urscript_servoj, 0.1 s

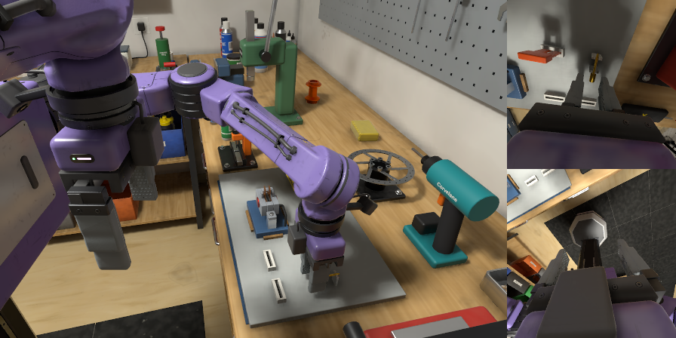R joints 146 38 72 116 101 110 -145, 346 -96 280, 0 0 -100, 0 -100 0, 94. L joints 94 12 80 67 -52 -100 -82, 578 27 41, 0 0 -100, 22 -98 0, 30. Torso joints 749. Base. Camera 483 -368 527, -2 83 -55, 100 1 -1
servoj([2.5516, 0.6682, 1.2562, 2.0209, 1.7651, 1.9131, -2.5313]) # right
rq_move(0) # right
servoj([1.6417, 0.2142, 1.4038, 1.1731, -0.9102, -1.7540, -1.4323]) # left
rq_move(174) # left
set_torso([0.749])
set_base([0.000, 0.000, 0.0000])

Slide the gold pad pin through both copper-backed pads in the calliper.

servoj([1.6411, 0.2137, 1.4049, 1.1723, -0.9105, -1.7552, -1.4406]) # left
rq_move(255) # left
